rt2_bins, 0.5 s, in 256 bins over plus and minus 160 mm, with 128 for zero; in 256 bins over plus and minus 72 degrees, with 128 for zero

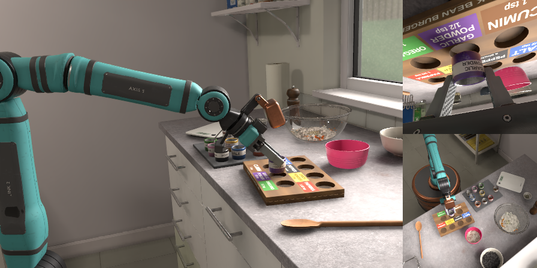R 639 -407 68, 58 -40 -71, 57 82 0, 44. Camera -75 -1156 410, 52 81 -25, 83 -56 -7

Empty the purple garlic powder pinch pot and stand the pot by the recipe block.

0 128 127 117 128 128 128 172
